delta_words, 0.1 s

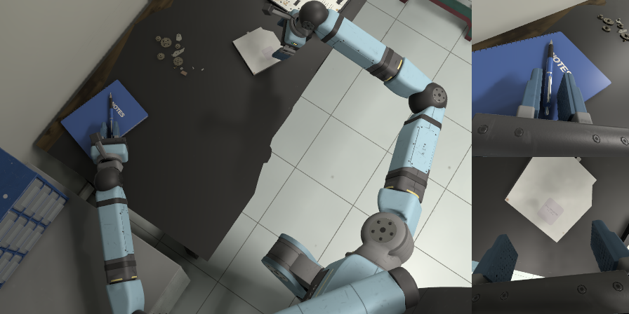R 190 1472 769, -37 93 6, 17 0 99, 94. L -303 1536 511, -8 27 96, 100 0 8, 23. Camera 2326, 4 96 27, 100 -4 0

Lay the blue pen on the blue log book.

R right 0 open 1 L up 14 near 3 tipaway 0 open 40
